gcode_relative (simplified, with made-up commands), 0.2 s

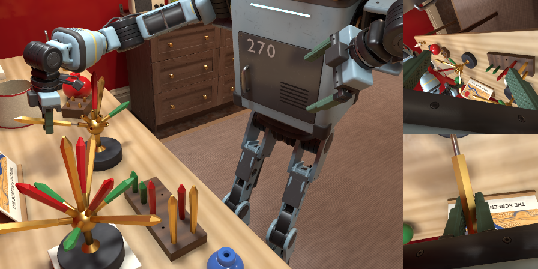R 579 -431 163, 15 -4 -99, 26 97 0, 14. L 276 187 401, -14 -69 -71, 64 48 -59, 110. Base. Camera 921 436 697, -64 -54 -55, -66 75 2

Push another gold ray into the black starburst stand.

T1 G91 G1 X-6.7 Y2.3 Z-3.7 A0.0 B0.0 C0.0 S0.0
